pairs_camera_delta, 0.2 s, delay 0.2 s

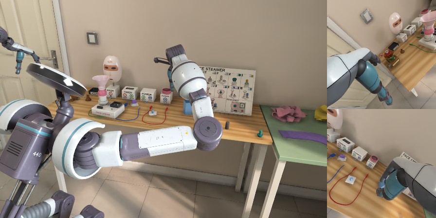R 54 -130 1383, -2 88 47, 18 -46 87, 12, tips 22 35 153, 24 80 154, 9 54 92. L -826 -249 1461, -2 90 44, -47 38 -79, 119, tips 21 14 152, 30 -130 154, 6 -130 154. Base. Camera 722, 3 -90 -44

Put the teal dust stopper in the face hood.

R: position x=+100 y=+27 z=-24 rotation rx=+0.5 ry=+5.7 rz=+2.6 grip=+2 thumb thumb_x=+0 thumb_y=-2 thumb_z=+0 index index_x=+0 index_y=+2 index_z=+0 middle middle_x=+0 middle_y=+0 middle_z=+0 | L: position x=+0 y=+0 z=+0 rotation rx=+0.0 ry=+0.0 rz=+0.1 | base forward=+0 left=+0 turn_left=+0.0
